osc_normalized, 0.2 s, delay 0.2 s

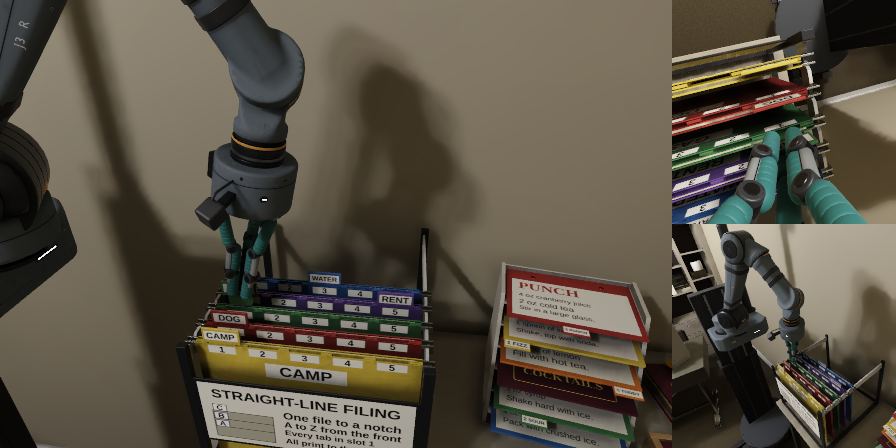R 397 157 301, -22 0 -98, -85 -49 19, 7. Camera 611 -330 674, -14 87 -47, 99 15 -2

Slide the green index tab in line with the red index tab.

[0.000, 0.000, 0.000, 0.000, 0.000, 0.000, 1.00]
